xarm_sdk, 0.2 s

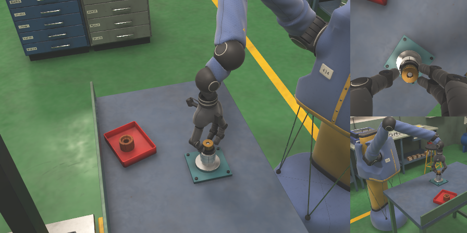R 795 -31 981, -1 -1 -100, -99 -16 1, 40, tips 0 -32 177, 15 30 178, -15 30 178. Base. Camera 1359 667 1886, -40 -64 -66, -82 57 -5
arm.set_servo_cartesian([795.3, -30.6, 981.4, 179.4, -0.3, -80.6])
arm.set_gripper_position(221)
arm.move_thumb(0.0, -31.8, 176.5)
arm.move_index(15.2, 30.3, 177.8)
arm.move_middle(-15.2, 30.2, 177.6)
base.move(0.0, 0.0, 0.0)

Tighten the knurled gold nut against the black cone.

arm.set_servo_cartesian([795.1, -29.8, 981.1, 179.9, -0.4, -54.1])
arm.set_gripper_position(219)
arm.move_thumb(0.0, -31.9, 176.5)
arm.move_index(15.2, 29.8, 177.7)
arm.move_middle(-15.2, 29.5, 177.5)
